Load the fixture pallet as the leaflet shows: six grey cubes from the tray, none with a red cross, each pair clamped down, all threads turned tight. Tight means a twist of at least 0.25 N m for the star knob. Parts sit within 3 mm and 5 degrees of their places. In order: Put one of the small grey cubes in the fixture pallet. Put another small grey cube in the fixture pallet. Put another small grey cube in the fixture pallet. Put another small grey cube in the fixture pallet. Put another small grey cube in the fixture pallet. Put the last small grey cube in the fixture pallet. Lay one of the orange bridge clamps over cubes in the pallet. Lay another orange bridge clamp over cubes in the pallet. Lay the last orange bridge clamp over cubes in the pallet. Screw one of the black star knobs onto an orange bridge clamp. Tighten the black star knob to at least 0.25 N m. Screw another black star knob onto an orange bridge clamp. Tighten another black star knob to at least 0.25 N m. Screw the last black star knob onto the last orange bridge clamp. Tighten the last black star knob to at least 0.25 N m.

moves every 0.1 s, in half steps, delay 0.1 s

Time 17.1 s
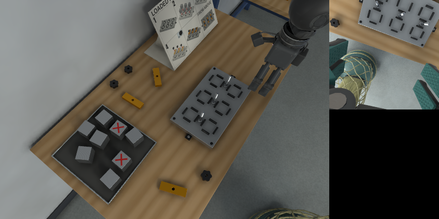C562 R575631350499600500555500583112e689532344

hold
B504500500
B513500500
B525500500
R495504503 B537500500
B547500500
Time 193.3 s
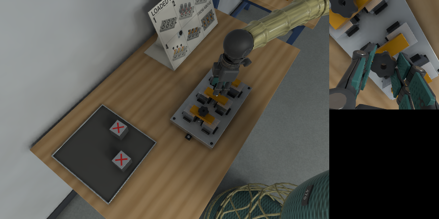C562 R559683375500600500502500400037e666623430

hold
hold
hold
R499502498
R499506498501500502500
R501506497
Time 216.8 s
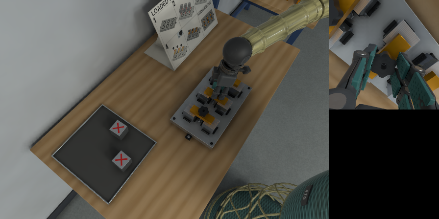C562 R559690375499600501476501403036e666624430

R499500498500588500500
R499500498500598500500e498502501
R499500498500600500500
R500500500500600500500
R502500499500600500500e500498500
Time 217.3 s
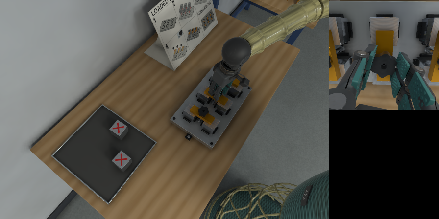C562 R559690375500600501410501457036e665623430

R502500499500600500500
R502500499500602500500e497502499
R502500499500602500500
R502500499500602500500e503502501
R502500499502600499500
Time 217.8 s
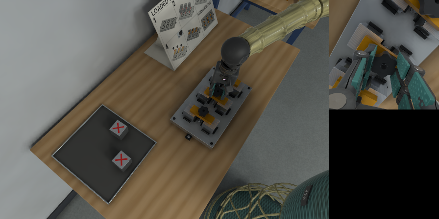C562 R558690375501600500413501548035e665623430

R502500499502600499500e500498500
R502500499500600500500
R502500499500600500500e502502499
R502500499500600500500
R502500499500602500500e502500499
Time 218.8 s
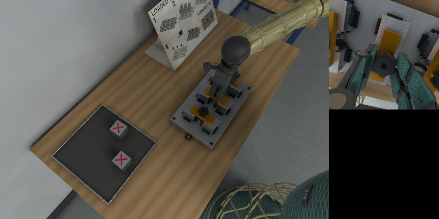C562 R559690375500600499574501567035e666622430

R501500497500600500500
R501500497500600500500
R501500497500600500500e502498499
R499500498500602500500
R499500498500600500500e497504499
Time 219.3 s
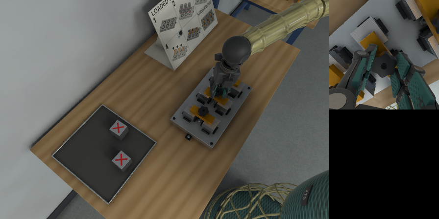C562 R559690375499600499598501479035e666622429

R499500498500588500500
R500500500500552500500
hold
hold
R499500498500498500514
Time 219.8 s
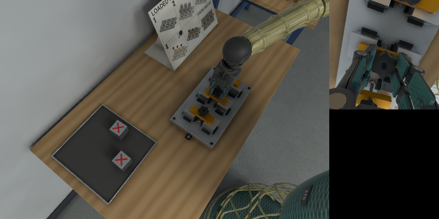C562 R559690375499600499581501442035e666622429

R499500498500490500500
R499500498500456500500
R500498500500420500500e500506500
R500498500500404500500
R500500500500400500500e497502499
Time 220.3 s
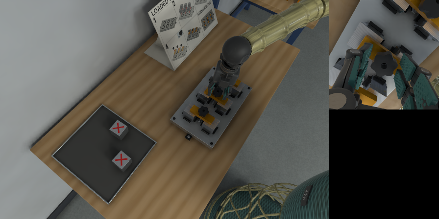C562 R559690375499600499599501489050e666622429

R499500498500400500500
R501500497500398500500e498506501
R499498498500398500500
R499500498500400500500e496502500
R499500498500400500500
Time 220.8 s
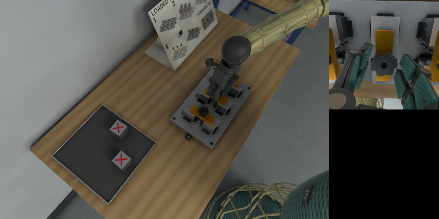C562 R559690375500600499567501574050e666623430

R500500500500400500500e497500499
R500498500500400500500e496504500
R501500497500400500500
R501500497500400500500e495498498
R501500497502400499500
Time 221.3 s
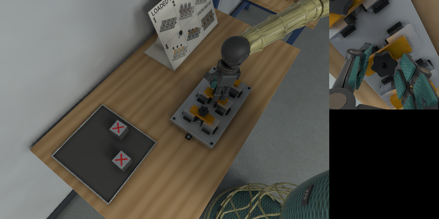C562 R559690375501600499479501598050e665623430

R500498500502400499500e498502501
R498498501500400500500
R499500498500400500500e501508502
R499498498500400500500
R499500498500400500500
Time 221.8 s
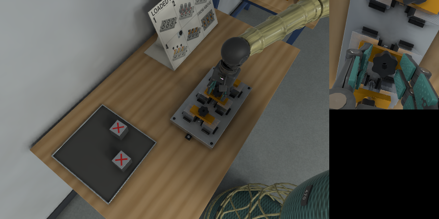C562 R559690375501600501409501540050e664624430

R499500498500398500500e503504501
R501500497500398500500
R500500500500400500500
R500498500500400500500e504502500
R499498498500400500500
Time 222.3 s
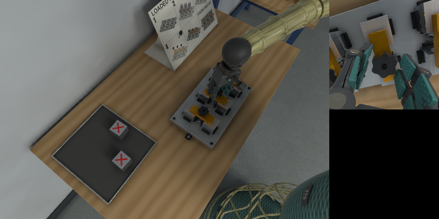C562 R559690375500600501414500449050e665624430

R499500498500400500500e502502499
R499500498500400500500
R501500497499410498500e503504501
R500498500500428500475
R500500500500454500500
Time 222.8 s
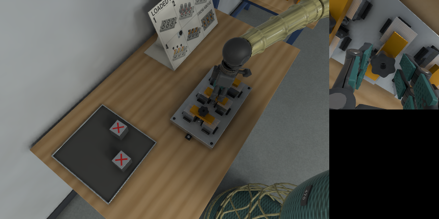C562 R559690375499600501482500402046e666624430

hold
R501500497500518500500
R501500497500554500500e497502499
R501500497500580500500
R501500497500594500500e498504501
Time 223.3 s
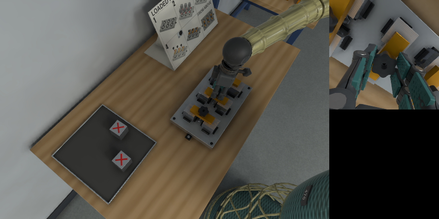C562 R559690375499600501457500410036e666624430

R501500497500600500500
R499500498500602500500e496500500
R499500498500602500500
R499500498500602500500e498502501
R501500497500602500500
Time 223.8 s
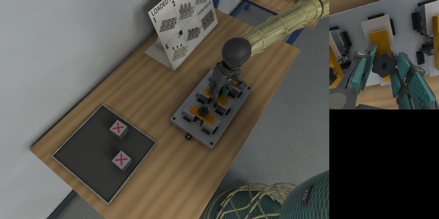C562 R559690375500600501402500482036e665624430

R501500497500600500500e497498499
R502500499500602500500
R502500499500602500500e503502501
R502500499500600500500
R502500499500600500500e499500498
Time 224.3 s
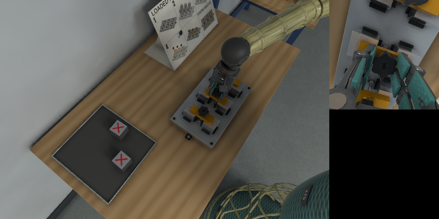C562 R558690375501600500428501569036e665623430

R502500499500602500500
R502500499500600500500e499500498
R502500499500600500500e499500498
R502500499500600500500e499500498
R502500499500600500500
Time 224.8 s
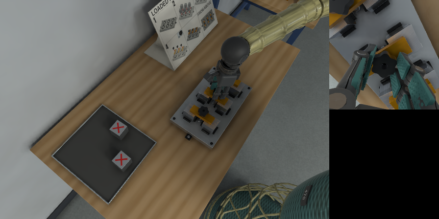C562 R558690375500600499514501599036e665623430

R502500499500600500500e502500499
R502500499499602498500
R502500499499600498500e500504500
R501500497500592500500
R501500497500580500500
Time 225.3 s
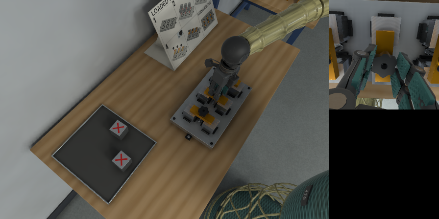C562 R558690375500600499588501548036e666623430

R501500497500568500500e502500499
R501500497500556500500
R502500499500548500500
R502500499500542500500
R501500497500532500500e500504500
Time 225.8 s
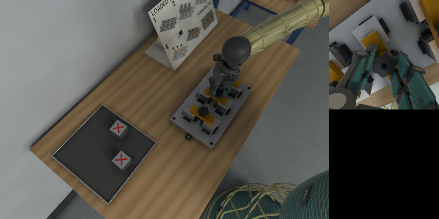C562 R559690375499600499600501499036e666622429

R501500497500524500500
R501500497500516500500
hold
hold
R499500498500500500500
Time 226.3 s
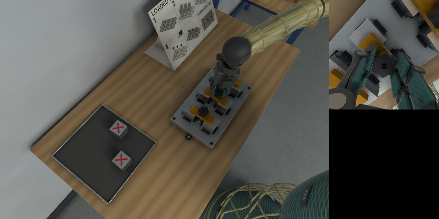C562 R559690375499600499599501489036e666623429

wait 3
R500500500500500500520
hold
hold
R499498498
hold
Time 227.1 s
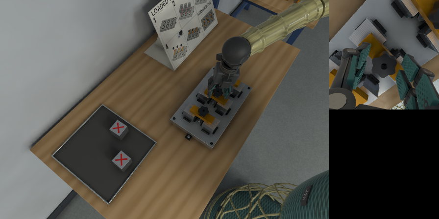C562 R559690375499600499599501489056e666623429

R499490498500502500500
R502476499500502500503
R504452498
R506430494500500500512
R515416485e512474496
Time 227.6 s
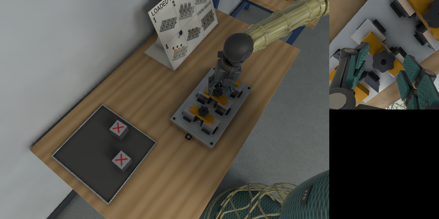C562 R559683375499600499599501488063e667618429

R530412475499500498512e518476495
R535418472e523478497
R533428473500500500504
R526446477
R517464484
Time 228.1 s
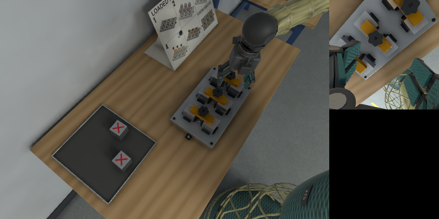C562 R567661369498600499599502488085e673612428

R510482493
hold
hold
R499500498
hold
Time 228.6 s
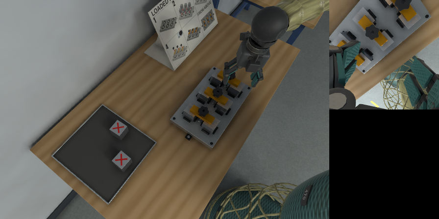C562 R569658368499600499599501488085e673611427

hold
hold
hold
hold
hold
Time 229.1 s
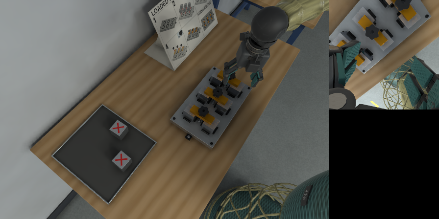C562 R569658367499600499599501488085e673611427

done
